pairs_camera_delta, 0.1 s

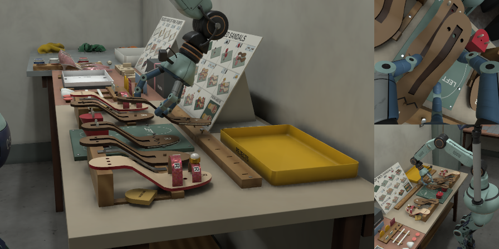R -83 -45 1202, -56 83 2, -38 -28 88, 71, tips 0 -37 146, 40 25 147, -40 24 147. Base. Camera 377, 1 -96 -27

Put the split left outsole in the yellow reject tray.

position x=+0 y=+0 z=+0 grip=-15 thumb thumb_x=+0 thumb_y=+6 thumb_z=-1 index index_x=+0 index_y=-4 index_z=+0 middle middle_x=+0 middle_y=-3 middle_z=+0 | base forward=+14 left=-30 turn_left=+0.0
